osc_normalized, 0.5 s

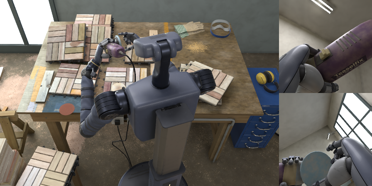R 579 11 380, -22 97 14, 82 10 56, 61, tips 15 -5 124, 15 98 126, 6 43 74, -10 40 66, -21 39 59. L 499 76 426, 5 -99 10, -40 -11 -91, 43, tips 19 -8 125, 20 -69 124, 4 -63 124, -13 -68 121, -29 -76 109. Base. Camera -664 339 1380, 63 -22 -75, -32 -95 1

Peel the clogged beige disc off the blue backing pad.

[-0.004, 0.028, -0.022, 0.004, 0.059, -0.001, -0.21, 0.001, 0.018, 0.003, 0.000, -0.012, 0.003, 0.000, 0.000, 0.000, 0.000, 0.000, 0.000, 0.000, 0.000, 0.000, 0.000, 0.000, 0.000, 0.000, 0.000, 0.000, 0.42, 0.000, 0.000, 0.000, 0.000, 0.000, 0.000, 0.000, 0.000, 0.000, 0.000, 0.000, 0.000, 0.000, 0.000, 0.000, 0.000, 0.000, 0.000]
